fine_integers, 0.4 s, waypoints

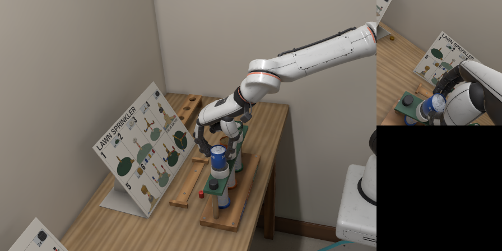R 541 225 242, 0 -1 -100, 100 0 0, 39, tips 22 35 177, 34 95 178, 9 96 178, -14 60 80, -31 60 72. Base. Camera 147 1163 1046, 38 -73 -57, -91 -40 -9
54089,22509,24250,22121,22202,-32,3889,2173,3520,17668,3352,9458,17765,920,9619,17778,-1415,6027,7972,-3110,5957,7197,0,0,0

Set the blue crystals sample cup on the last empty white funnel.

54017,22546,24027,22103,22191,-150,2396,2271,4946,17387,3252,8847,17636,906,8896,17557,-1456,5987,7982,-3033,5921,7229,10,11,0
